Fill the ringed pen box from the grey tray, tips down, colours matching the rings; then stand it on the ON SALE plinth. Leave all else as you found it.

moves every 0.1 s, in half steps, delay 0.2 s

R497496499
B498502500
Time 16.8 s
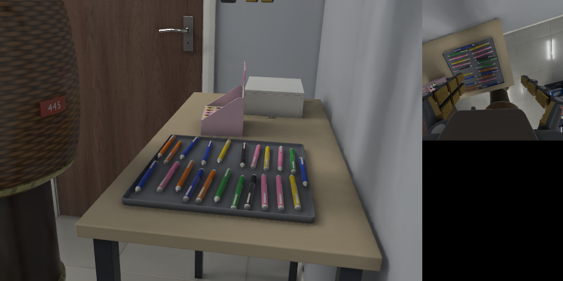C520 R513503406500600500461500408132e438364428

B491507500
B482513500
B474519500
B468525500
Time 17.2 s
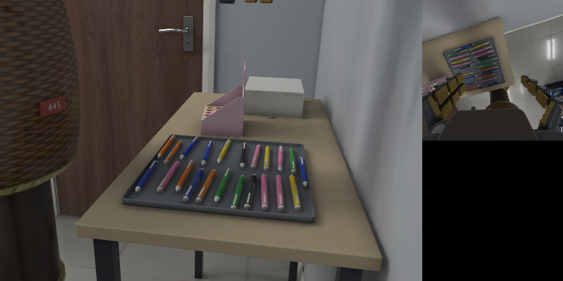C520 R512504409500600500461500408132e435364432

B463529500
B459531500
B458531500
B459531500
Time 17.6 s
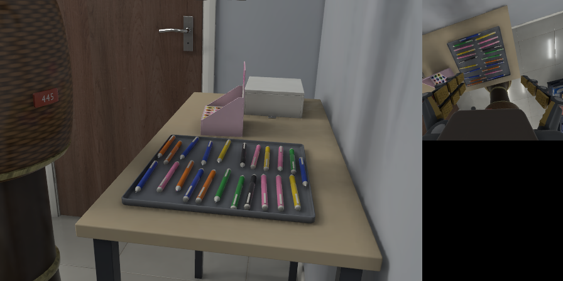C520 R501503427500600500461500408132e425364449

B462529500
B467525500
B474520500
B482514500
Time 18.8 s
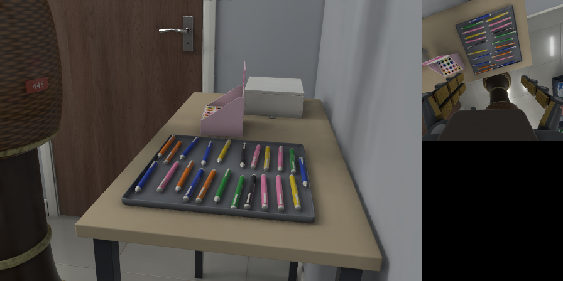C520 R489504449500600500461500408132e413364471

R508540512500518500500
R508548516500526500500
R509548518499534498460
R507548517501536497460
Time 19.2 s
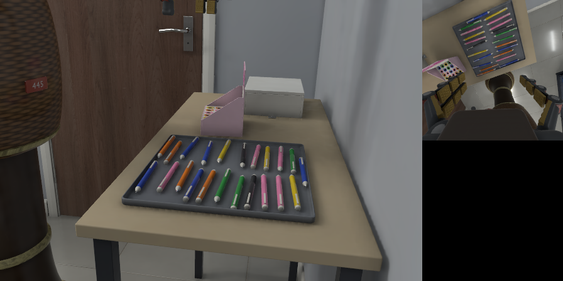C520 R491512452499600500449500414121e419369471

R507548517501536497460
R507550517499536498460
R508548516499534498460
R508550516502534499460
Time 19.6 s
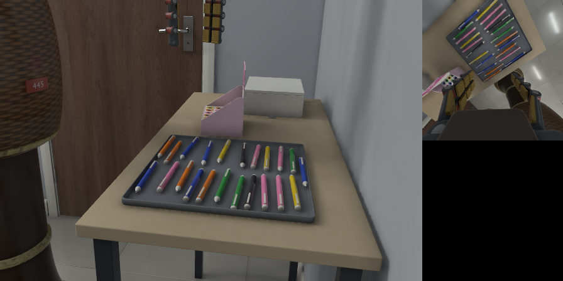C520 R493524456500600500427500431085e427375471

R508550516502534499460
R508550516499534498460
R506548515499532498464
R507548517501532497500
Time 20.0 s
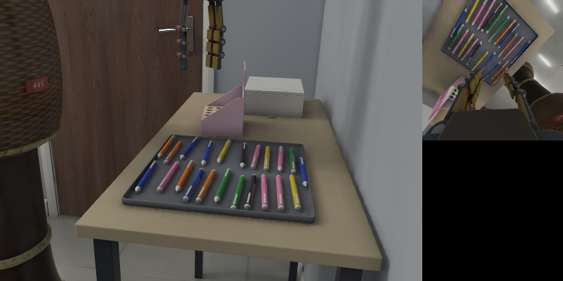C520 R496535459500600500412500452048e434382472

R506550515501532497500
R506552515500532500500
R509550513500532500500
R510550515499532498500
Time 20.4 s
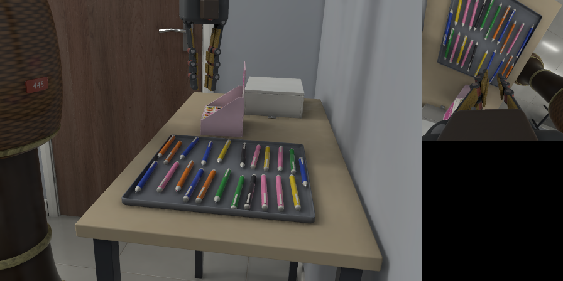C520 R498547463500600500403500475021e441390473

R507550514499532498500
R506550515501532497500
R506548515501530497500
R505548513499524498500
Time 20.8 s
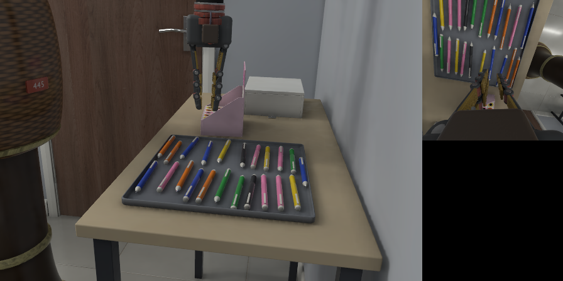C520 R501558466500600500400500499021e448398474

R506544512499516498500
R503534510502508499500
R503520505
hold
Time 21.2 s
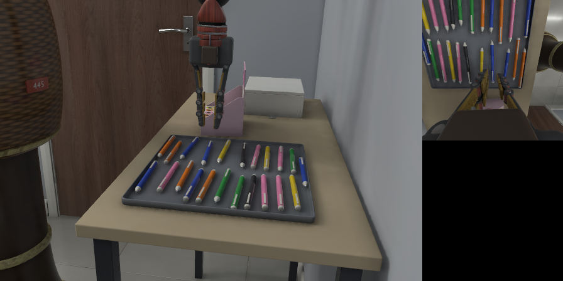C520 R502568469500600500401500512021e453406475

R497500499499500498500
hold
hold
hold
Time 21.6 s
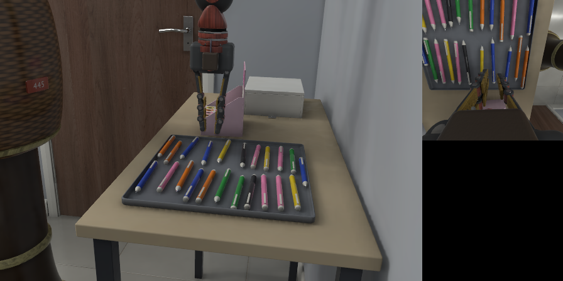C520 R502570469500600500401500512021e453408475

hold
hold
R496494500
R495492498
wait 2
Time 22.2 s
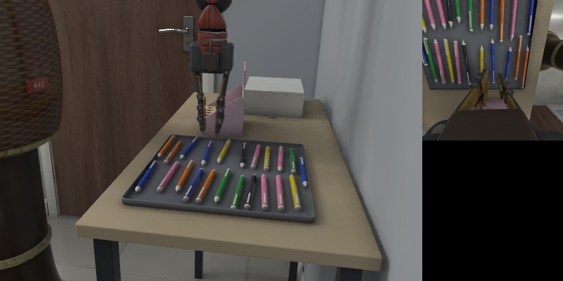C520 R502569469500600500401500512021e453407475

hold
R498514510
R498530522
R499538528
R501534524502500499500
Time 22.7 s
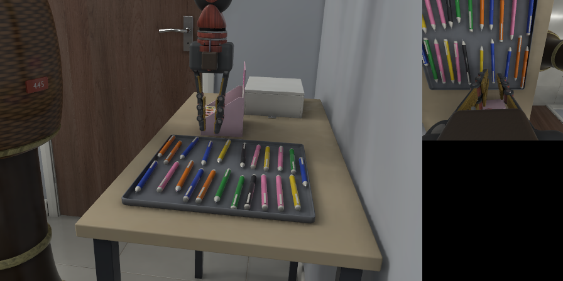C520 R502572471500600500401500512021e454410477

R497530515
R497522504
R497514499
R496506497
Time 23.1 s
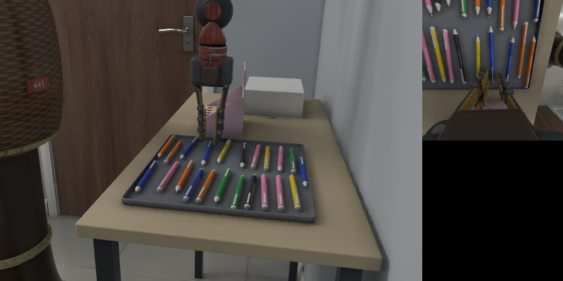C520 R502579475500600500401500512021e457416478

hold
R497498499
hold
hold
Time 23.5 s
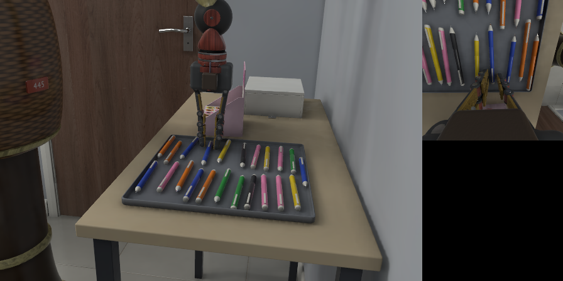C520 R502581475500600500401500512021e457417478

hold
R497498499
R497500499
R497502499
R497502499
R497496499
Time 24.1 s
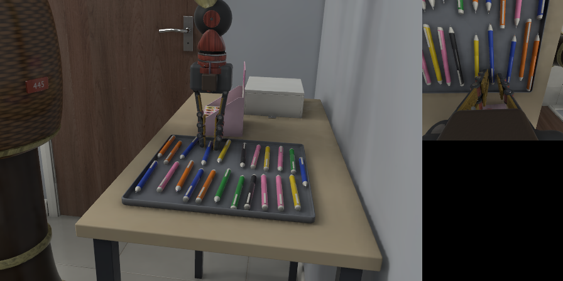C520 R502582475500600500401500512021e458417478

hold
hold
hold
hold
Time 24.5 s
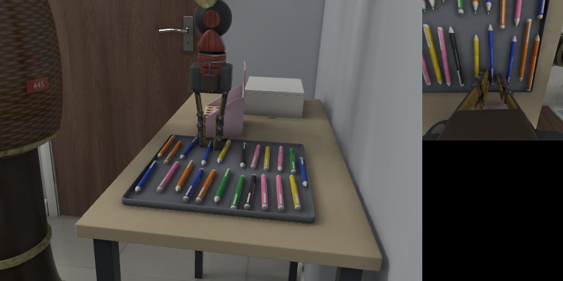C520 R502582475500600500401500512021e458417478

hold
hold
R498494501500500500479
hold
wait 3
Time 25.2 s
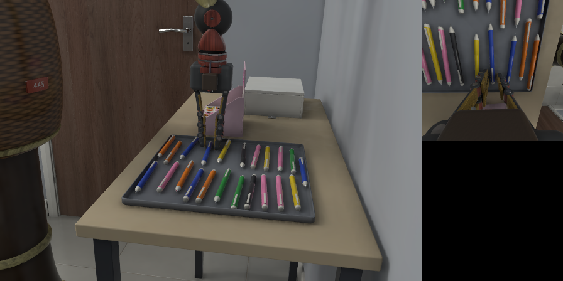C520 R502582475500600500401500512021e458417478

hold
hold
hold
R497494499
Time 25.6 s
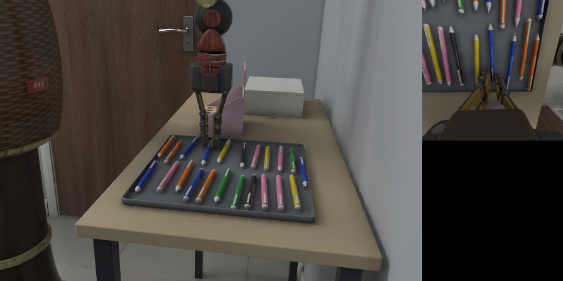C520 R502582475500600500401500512009e458417478

R497482499
R497466499
R497452499
R497448499
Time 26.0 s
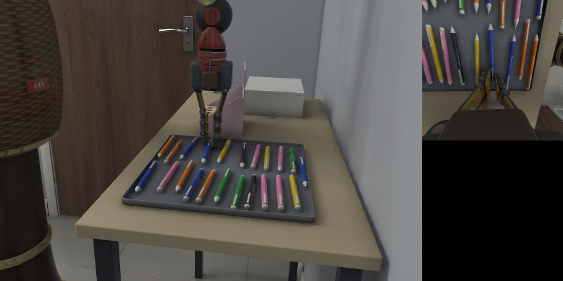C520 R502579475500600500401500512009e456414479

R497464499
hold
R499496498
hold
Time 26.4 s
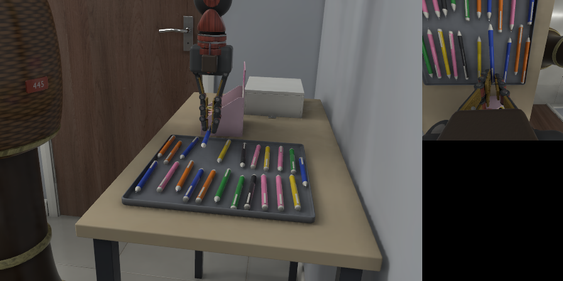C520 R502572475500600500401500512009e454409479

hold
hold
R497482506502502499500
R498468514504502498500
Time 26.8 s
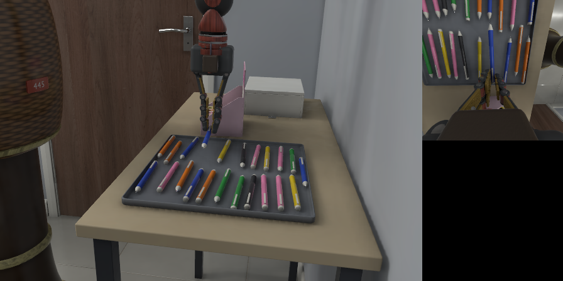C520 R502572475500600500401500512009e454409479

R499450525512506492500
R498442535522512486500
R500440534528514481500
R499448532533516481500
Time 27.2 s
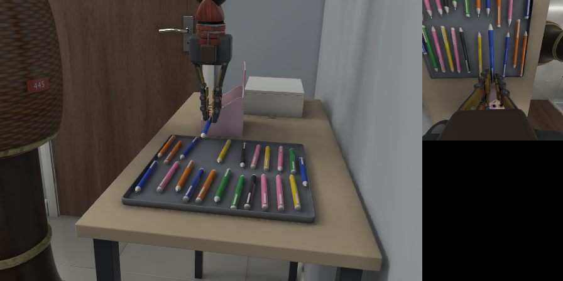C520 R503563480506599508402505517009e449401479

R501452533535518477500
R503452537537518476500
R502452539538520474500
R502454544540522473500
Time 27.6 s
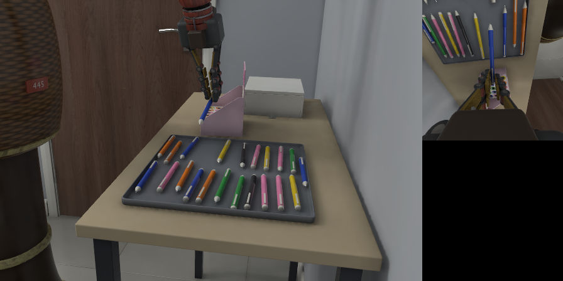C520 R503553488523593529406514531009e434398475

R502458546542522472500
R504462547543520471500
R506468546543522471500
R508472546543522471500
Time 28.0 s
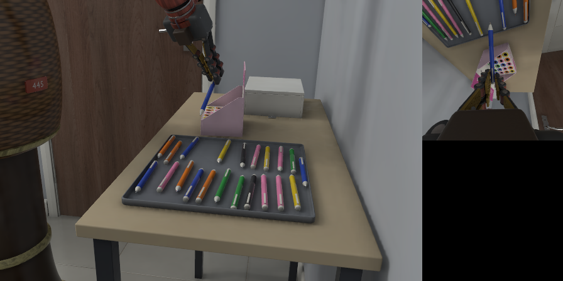C520 R504544498545575548416519550009e419403475

R508476546542522469500
R508480546542524469500
R509488543543524471500
R512492541543522471500
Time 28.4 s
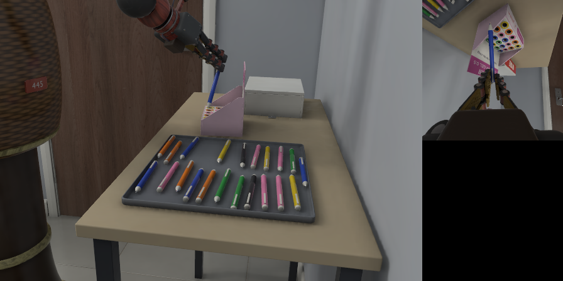C520 R506540508567547558429517568009e417412476

R513496538543522471500
R512502536542524472500
R514508536539524471500
R516512535536520474500
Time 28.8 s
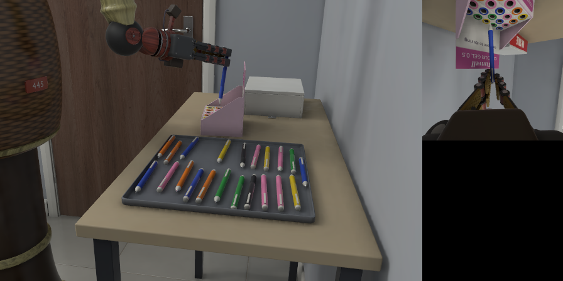C520 R510539516582514555444507583009e427428481

R517516527525514483500
R515514519512506492500
R509506509505502497500
R501502502
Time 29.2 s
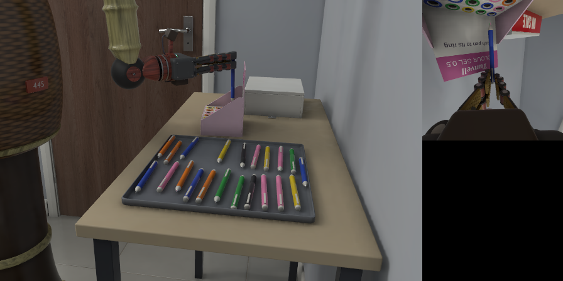C520 R515543523588494547453498588009e433445489

hold
hold
hold
R504502507497500499500
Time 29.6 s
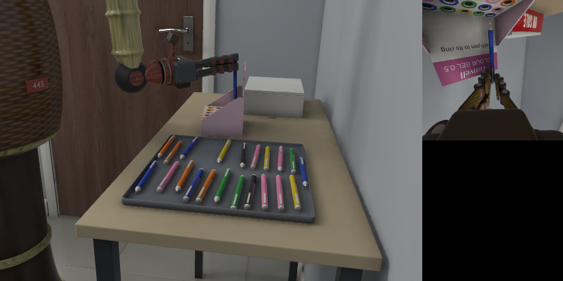C520 R515543523588493547453497588009e433446490

R508510512496500497500e522514511
R506518508496500497500e532520510
R502526504
R500532500498500501500e534528505
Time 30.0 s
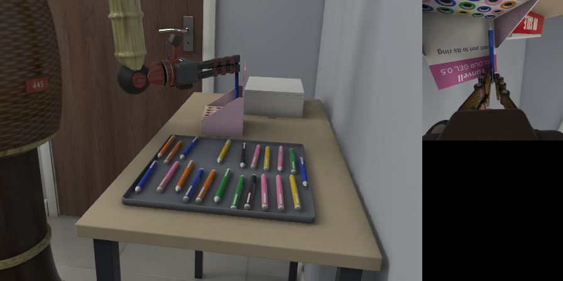C520 R517546525588493547453500588009e437448491

R501536502497500504500
R505532504493500508500e532514510
R506524508490500512500
R503512505
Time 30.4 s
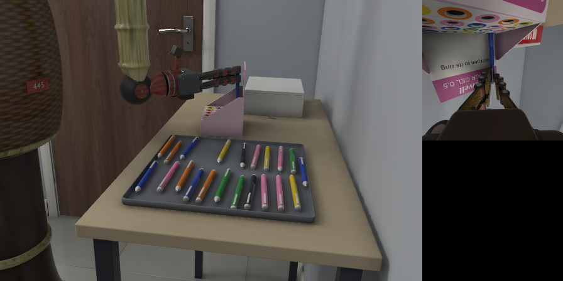C520 R518554526588496547453501588009e442453492

hold
hold
hold
R499496498500500500510
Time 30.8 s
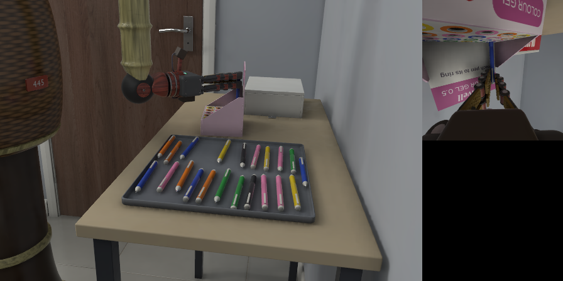C520 R519556527588501547453501588009e443452493

R499496498500500500505
R497496499
hold
R495496498
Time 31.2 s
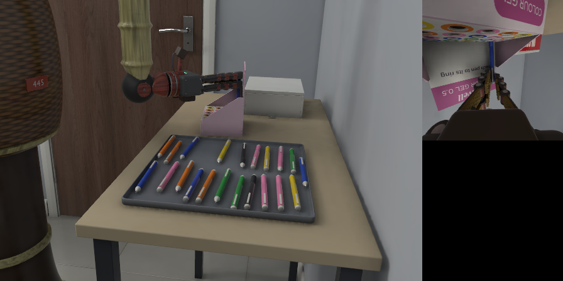C520 R519556527588501547453501588014e443452493

R486496489498500501500
R476498476496498502500
R466498457485492510500
R462496439473486521500
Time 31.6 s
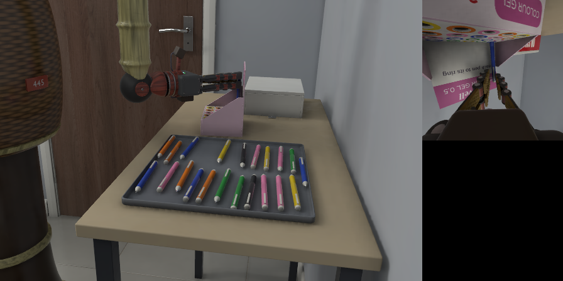C520 R516556524588503547453502588014e443451491

R461496425466482526500
R461498421463478528500
R463502416461478529500
R466502412462478526500
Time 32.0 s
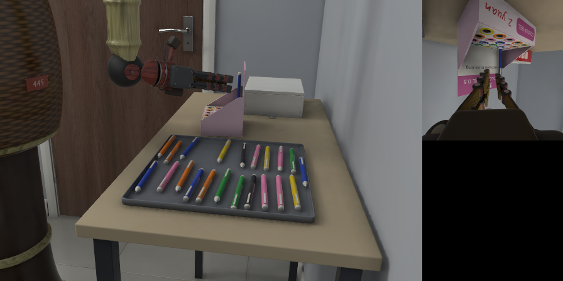C520 R508557510579529554441512580014e440433475

R466504407464480526500
R465506403465480527500
R466506400465480527500
R466506400465482527500
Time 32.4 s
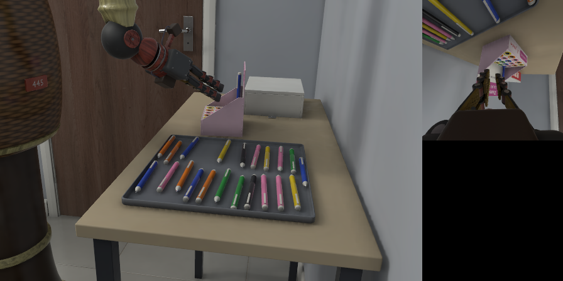C520 R501558491563557553427519566014e435417461

R466508400465482527500
R469510401465482525500
R471512400465482525500
R470514398466484526507
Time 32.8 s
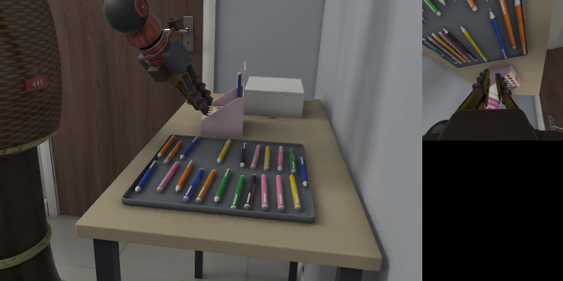C520 R494560470544578543416519551014e434407454

R470514398465484525500
R469516401467482524500
R472516406468482526500
R474518410467484524500
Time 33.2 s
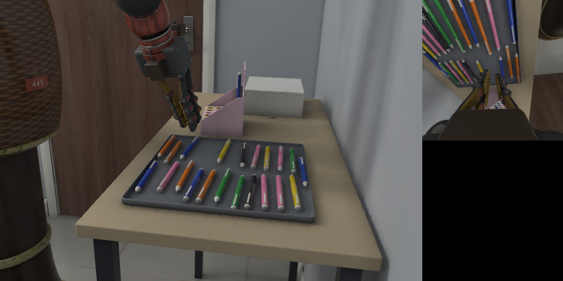C520 R488564449525593528408514536014e438402447

R476518418469486523500
R477516426473486521500
R479518430477488516500
R477520429480490513500
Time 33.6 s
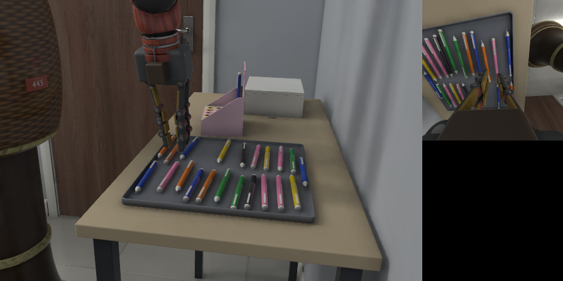C520 R483568431507599510403505523021e447401442

R479518441485494510500
R487512457
R492506475
hold
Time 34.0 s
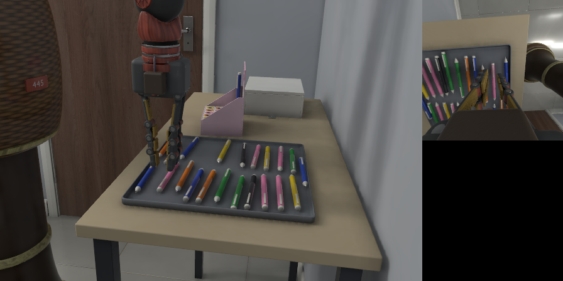C520 R480572419500600501402500519021e449404437

R499498498
hold
hold
hold
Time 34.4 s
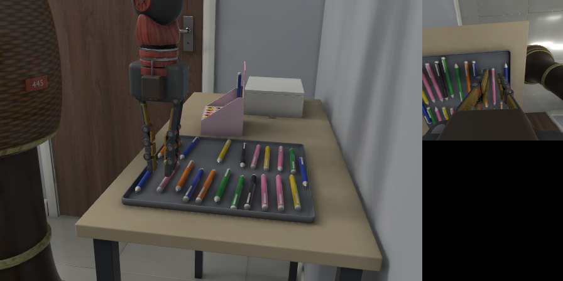C520 R480572417500600500402500519021e449405436

R495514503498498501500
R493532504
R495536503
R499526498
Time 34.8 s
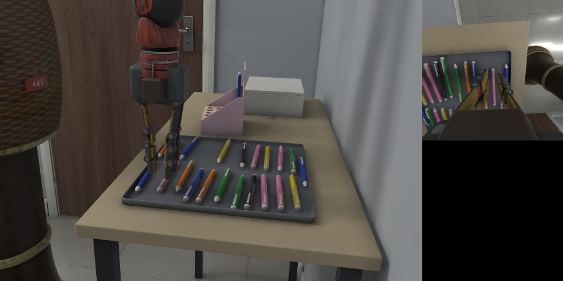C520 R479576418499600499402500518021e450408436

R497518499
R496514500
hold
R500498500
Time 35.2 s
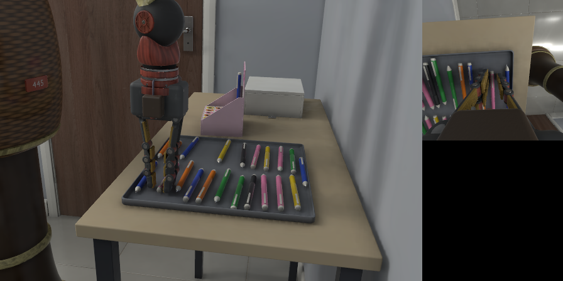C520 R479581418499600499402499518021e452412435

R498498501499500498479
R498498501
hold
hold
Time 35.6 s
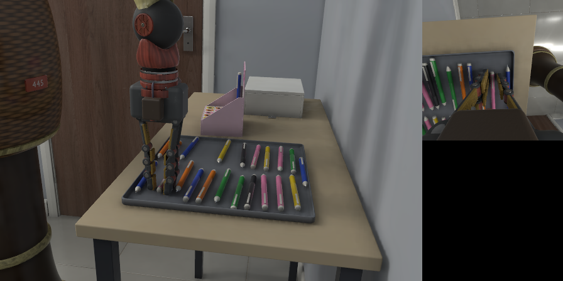C520 R479582418500600499402500518021e452412435

hold
hold
hold
hold
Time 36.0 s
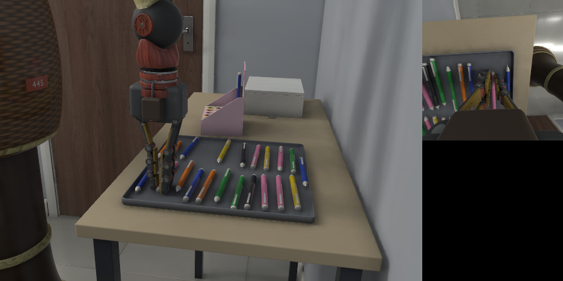C520 R479582418500600499402500518009e452412435

R498494501
R498480501
R498466501
R497452499
R496450500
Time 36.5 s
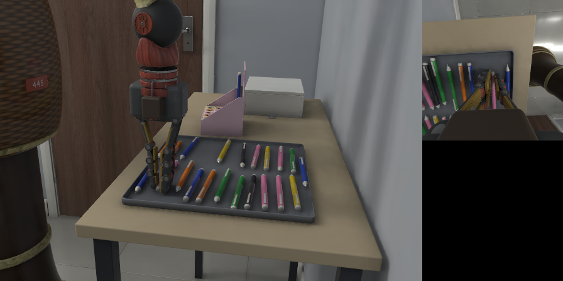C520 R479579418500600499402501518009e451409435

R500464500
R498486501
hold
hold
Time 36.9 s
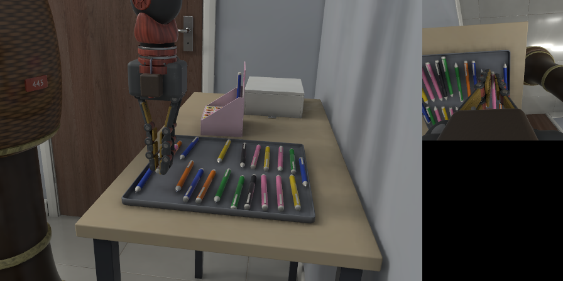C520 R479572418500600499402501518009e448404437

hold
hold
R500488513502496499500
R504478529501492497500
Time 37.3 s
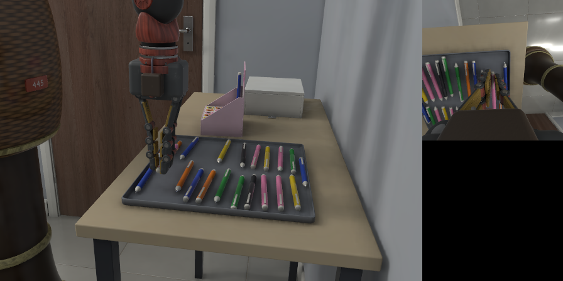C520 R479572418500600499402500518009e448404437

R509466552494482489500
R511460569492474484500
R507468562492474484500
R504478538495482487500
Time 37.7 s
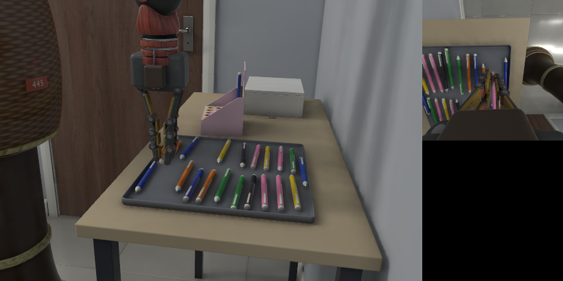C520 R481567426505600497400506508009e448397445

R503486523496486488500
R504486521494486489500
R503486523494486489500
R501486529496486488500
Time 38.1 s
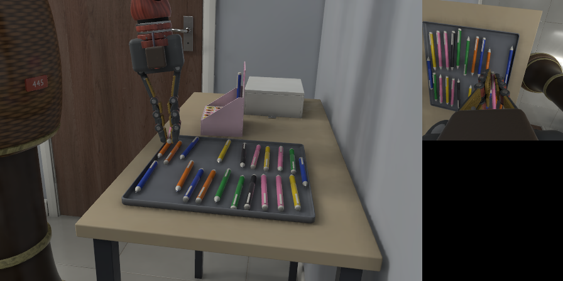C520 R482563434515599493401515494009e446393451

R501484533496484488500
R503484537494482488500
R503484537493482486500
R502484535493482486500
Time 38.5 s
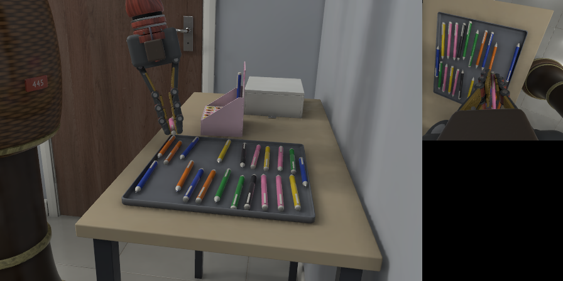C520 R483560440524597491404522482009e444391456

R505484531493482486500
R503488528494484488500
R500488522493486490500
R501488524493486490500
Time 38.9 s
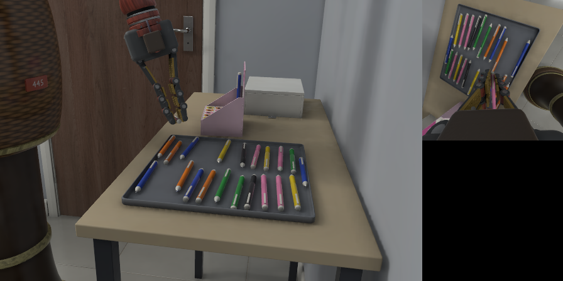C520 R484557448535593489410530468009e444390461

R503488528494486489500
R503486532495484487500
R507482548490476480500
R511476569484466474500
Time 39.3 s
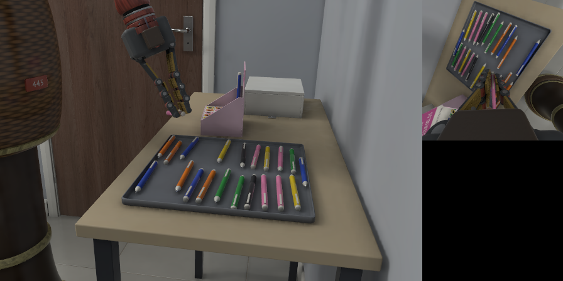C520 R485555454543590488416535457009e444390465

R512474579482462469500
R514474579483462466500
R515476576483462466500
R515478573483460466500
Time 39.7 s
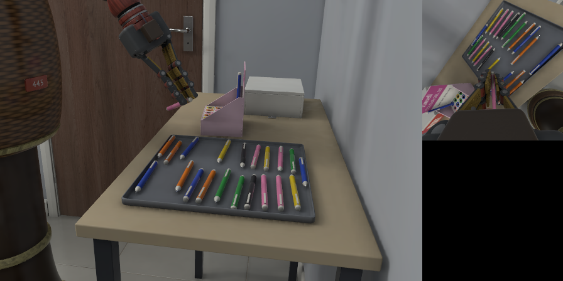C520 R488551468561578491437542435009e445393476

R517480572484460465500
R517482572484460465500
R516484570483462464500
R518484570484462461500
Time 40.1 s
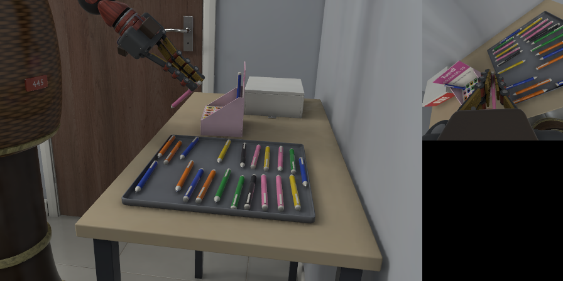C520 R492547484579561501468543416009e448403483

R518484570485462458500
R519486567485464458500
R521486566487468457500
R521488563486470455500
